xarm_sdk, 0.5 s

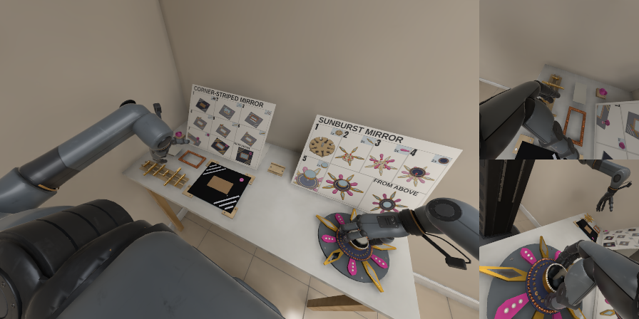R 461 -189 50, 1 1 -100, -35 94 1, 64, tips 17 6 123, 27 86 124, 6 87 124, -13 40 67. L 374 509 165, 70 7 -71, 53 -72 45, 96, tips 17 13 122, 29 -106 123, 6 -107 125, -18 -107 121. Base. Camera 117 42 612, 57 36 -74, 54 -84 0
right.set_servo_cartesian([461.3, -188.6, 49.8, 179.6, 0.8, -159.8])
right.set_gripper_position(566)
right.move_thumb(16.8, 6.3, 123.4)
right.move_index(27.2, 86.4, 124.4)
right.move_middle(5.6, 87.0, 124.1)
right.move_ring(-13.1, 40.2, 66.5)
left.set_servo_cartesian([374.3, 509.3, 165.0, 147.4, -32.9, 55.5])
left.set_gripper_position(850)
left.move_thumb(16.9, 12.7, 122.0)
left.move_index(29.1, -106.0, 123.5)
left.move_middle(5.6, -106.9, 124.6)
left.move_ring(-18.0, -107.0, 121.0)
base.move(0.0, 0.0, 0.0)

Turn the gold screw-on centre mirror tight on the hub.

right.set_servo_cartesian([461.4, -187.1, 49.5, 180.0, 0.7, -103.4])
right.set_gripper_position(568)
right.move_thumb(17.0, 5.9, 123.4)
right.move_index(26.8, 86.6, 124.4)
right.move_middle(5.6, 87.2, 124.1)
right.move_ring(-13.2, 40.2, 66.7)
left.set_servo_cartesian([374.4, 509.7, 164.6, 147.3, -32.9, 55.5])
left.move_thumb(16.8, 12.6, 122.0)
left.move_index(29.1, -105.9, 123.5)
